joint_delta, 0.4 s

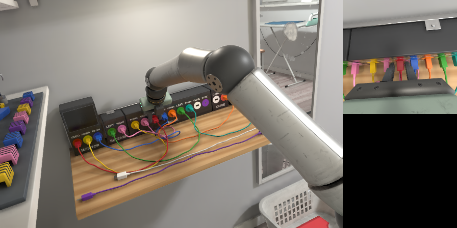R joints -16 39 -29 74 14 39 8, 760 -56 67, 51 -18 -84, -33 -94 0, 29. Torso joints 459. Base. Camera -17 473 482, 72 -57 -40, -66 -73 -15

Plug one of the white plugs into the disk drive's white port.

R477470484535487498516500 B500500500
